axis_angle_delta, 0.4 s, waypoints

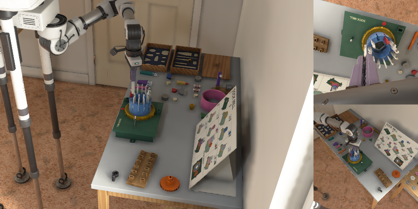R 625 -72 281, 1 0 -100, -46 89 0, 4. Base. Camera 937 -1577 1272, -10 80 -59, 98 17 5

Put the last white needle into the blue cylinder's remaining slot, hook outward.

position: -1.3 4.1 -4.3; rotation: 0.03 0.06 1.00 3.5; gripper: 0.0
base: 0.0 0.0 0.0
